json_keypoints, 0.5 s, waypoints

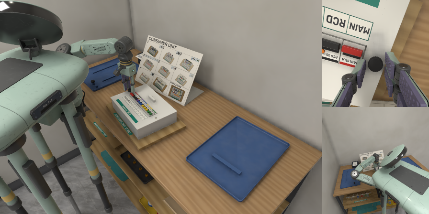R 525 -142 120, 0 0 -100, 31 95 0, 31. Base. Camera -383 -712 829, 71 31 -63, 37 -93 -4
{"arm": {"points": [524.7, -142.3, 240.0, 516.7, -166.5, 120.0, 532.6, -118.4, 119.9]}, "base": [0.0, 0.0, 0.000]}

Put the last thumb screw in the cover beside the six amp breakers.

{"arm": {"points": [543.8, -78.3, 263.7, 536.9, -110.6, 143.7, 551.1, -46.4, 143.6]}, "base": [0.0, -0.1, 0.000]}
